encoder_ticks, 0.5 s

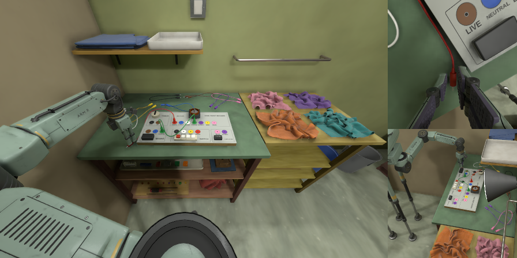R joints -71 107 94 93 -107 -86 -156, 719 220 40, 0 0 -100, -71 -71 0, 18. Torso joints 560. Base. Camera 237 -15 514, 72 -13 -69, -18 -98 0
1238,3269,3113,3109,832,1073,277,18,560,0,0,2048

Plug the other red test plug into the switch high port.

1238,3257,3122,3114,845,1083,273,18,560,0,0,2048
